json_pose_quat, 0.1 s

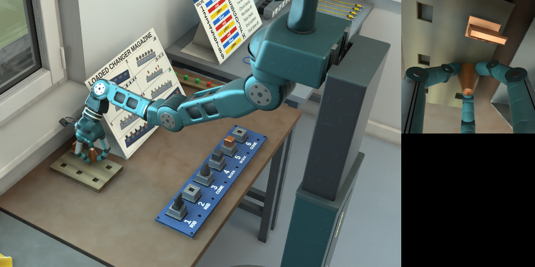R 634 39 36, 0 0 -100, -28 -96 0, 26, tips 0 -21 151, 18 11 151, -19 11 151. Base. Camera -282 1099 1264, 34 -69 -63, -88 -48 5
{"arm": {"position": [0.634, 0.039, 0.036], "rotation": [0.002, 0.990, -0.140, -0.001], "gripper": 0.026, "thumb": [0.000, -0.021, 0.151], "index": [0.018, 0.011, 0.151], "middle": [-0.019, 0.011, 0.151]}, "base": [0.000, 0.000, 0.000]}

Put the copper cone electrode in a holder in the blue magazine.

{"arm": {"position": [0.634, 0.039, 0.042], "rotation": [0.002, 0.990, -0.140, 0.000], "gripper": 0.011, "thumb": [0.000, -0.010, 0.146], "index": [0.004, 0.002, 0.143], "middle": [-0.005, 0.003, 0.144]}}
